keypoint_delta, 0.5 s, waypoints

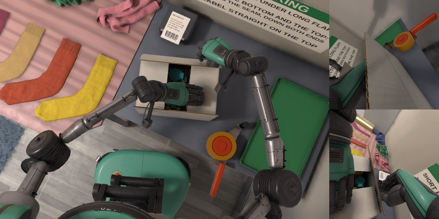R 130 984 282, -9 100 3, -71 -8 70, 9, tips 11 36 123, 21 61 126, 4 61 125, -12 62 122, -27 63 109. L 38 1075 164, 3 99 12, -99 2 10, 96, tips 15 37 106, 21 -130 107, 4 -131 108, -12 -131 104, -30 -124 85. Base. Camera 1199, -1 99 12, 100 1 0

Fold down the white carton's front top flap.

R487549464522499487511503498t508492502i500500500m500500500r500500500l500500500 L499504500499499500499500500t500500501i499501500m500504503r500500500l500499499 B500500500
